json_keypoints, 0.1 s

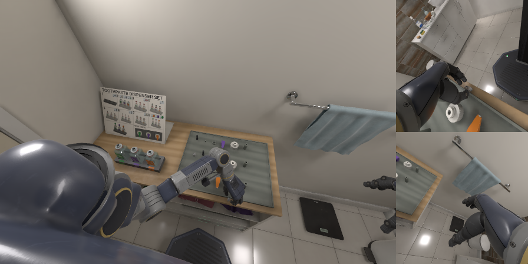R 411 -361 335, 0 0 -100, 100 9 0, 96, tips 15 -12 123, 21 106 124, 4 106 125, -13 107 122, -28 104 102. L 351 -10 51, 0 1 -100, 37 93 0, 22, tips 15 -28 124, 23 -65 125, 6 -65 125, -10 -40 66, -21 -39 60. Base. Head 26 50. Camera 102 33 770, 57 28 -77, 44 -90 0
{"right": {"points": [411.5, -361.3, 454.5, 353.7, -366.3, 334.5, 469.2, -356.1, 334.5], "thumb": [15.0, -12.0, 123.1], "index": [21.1, 105.7, 124.2], "middle": [4.0, 106.2, 125.3], "ring": [-12.5, 106.7, 121.6], "little": [-28.1, 104.4, 102.2]}, "left": {"points": [351.6, -10.5, 170.6, 359.0, 9.5, 50.7, 343.6, -29.1, 50.6], "thumb": [15.3, -28.5, 124.4], "index": [23.4, -65.1, 125.4], "middle": [6.2, -65.0, 125.3], "ring": [-10.0, -40.3, 66.1], "little": [-21.4, -39.3, 59.7]}, "base": [0.0, 0.0, 0.000], "head": [0.455, 0.874]}

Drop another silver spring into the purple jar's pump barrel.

{"right": {"points": [411.3, -361.1, 454.6, 353.5, -366.3, 334.6, 469.0, -356.1, 334.6]}, "left": {"points": [351.0, -10.7, 157.1, 358.6, 9.2, 37.2, 343.3, -29.4, 37.1], "thumb": [15.1, -28.4, 124.4], "middle": [6.1, -64.6, 125.3], "ring": [-10.1, -40.3, 65.4], "little": [-21.2, -39.3, 59.7]}, "base": [0.0, 0.1, 0.000]}
